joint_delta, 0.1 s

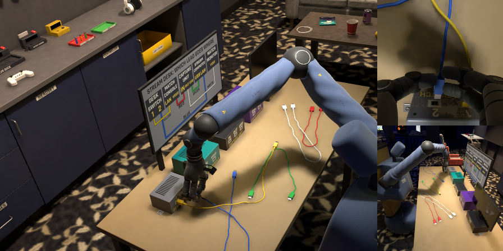R joints 131 -4 -104 94 -60 40 82, 600 310 837, -3 11 -99, -40 91 11, 7, tips 0 -17 159, 15 11 160, -15 15 160. Torso joints 301. Base. Camera -437 959 2022, 69 -44 -57, -61 -78 -13

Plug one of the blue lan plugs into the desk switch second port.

R499495496490495505501493t500515491i500489494m500488494 B500500500
